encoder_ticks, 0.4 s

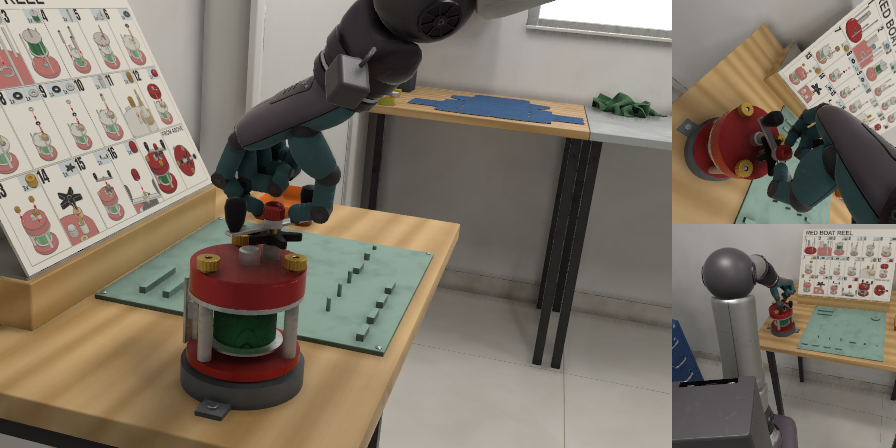R joints 10 15 8 96 -38 42 36, 572 -96 138, -9 -23 -97, 93 -36 0, 11, tips 18 28 106, 17 66 107, 7 43 74, -10 40 66, -21 39 59. Torso joints 519. Base. Camera 588 554 339, -10 -95 -29, -99 8 8
2161,2221,2144,3137,1614,2530,2463,11,18,28,106,17,66,107,7,43,74,-10,40,66,-21,39,59,519,0,0,2048

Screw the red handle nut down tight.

2176,2243,2147,3108,1633,2521,2421,12,18,28,106,17,66,107,7,43,74,-10,40,66,-21,39,59,520,0,0,2048
